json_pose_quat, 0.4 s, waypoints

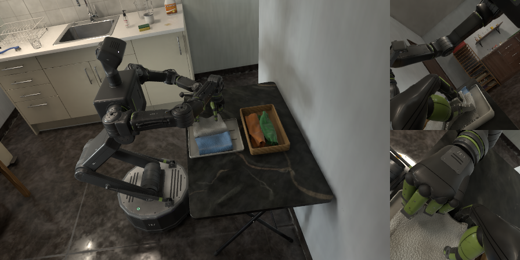R 499 -4 53, 0 -57 -82, 0 82 -57, 49, tips 15 15 125, 24 79 125, 6 79 125, -10 40 66, -22 39 59. L 392 -2 57, -1 -73 -69, 0 69 -73, 2, tips 15 -36 126, 24 -52 126, 8 -53 127, -10 -43 56, -22 -41 51. Base. Camera 525 -1177 1029, -10 74 -66, 99 0 -15
{"right": {"position": [0.499, -0.004, 0.053], "rotation": [0.002, -0.001, -0.954, 0.300], "gripper": 0.049, "thumb": [0.015, 0.015, 0.125], "index": [0.024, 0.079, 0.125], "middle": [0.006, 0.079, 0.125], "ring": [-0.010, 0.040, 0.066], "little": [-0.022, 0.039, 0.059]}, "left": {"position": [0.392, -0.002, 0.057], "rotation": [0.004, -0.002, -0.918, 0.396], "gripper": 0.002, "thumb": [0.015, -0.036, 0.126], "index": [0.024, -0.052, 0.126], "middle": [0.008, -0.053, 0.127], "ring": [-0.010, -0.043, 0.056], "little": [-0.022, -0.041, 0.051]}, "base": [0.000, 0.000, 0.000]}

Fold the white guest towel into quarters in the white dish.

{"right": {"position": [0.501, -0.002, 0.052], "rotation": [0.000, -0.001, -0.954, 0.299], "gripper": 0.035, "thumb": [0.015, 0.024, 0.125], "index": [0.024, 0.073, 0.125], "middle": [0.006, 0.072, 0.125], "little": [-0.021, 0.039, 0.059]}, "left": {"position": [0.392, -0.002, 0.058], "gripper": 0.000, "thumb": [0.016, -0.053, 0.121], "index": [0.022, -0.044, 0.123], "middle": [0.006, -0.045, 0.123], "ring": [-0.010, -0.043, 0.055], "little": [-0.021, -0.041, 0.051]}}
